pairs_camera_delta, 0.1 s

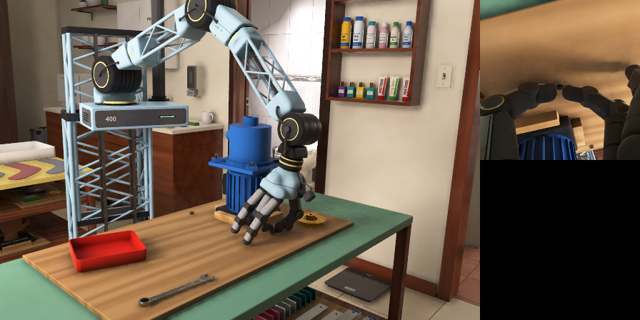R 88 185 1156, -21 94 27, -83 -3 -55, 7, tips 0 -17 158, 30 101 173, 0 13 160, -30 99 174. Base. Camera 1240, 2 -98 -21

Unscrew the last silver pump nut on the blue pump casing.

position x=-2 y=-18 z=-3 rotation rx=+0.3 ry=+0.7 rz=+0.2 grip=+6 thumb thumb_x=+0 thumb_y=-2 thumb_z=+0 index index_x=+0 index_y=+13 index_z=-8 middle middle_x=+0 middle_y=+4 middle_z=+0 ring ring_x=+0 ring_y=+14 ring_z=-8 | base forward=+0 left=+0 turn_left=+0.0
